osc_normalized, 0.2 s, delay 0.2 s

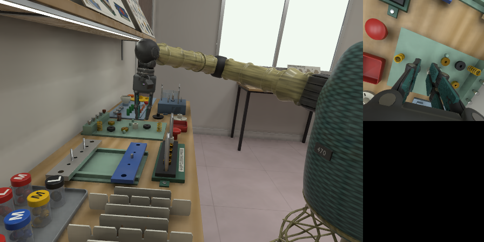R 699 -330 78, 5 0 -100, 100 0 5, 24. Base. Camera 616 493 315, -8 -95 -30, -100 6 7

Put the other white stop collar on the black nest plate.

[0.036, -0.016, -0.030, 0.003, 0.031, 0.008, 0.57, 0.000, 0.000, 0.000]
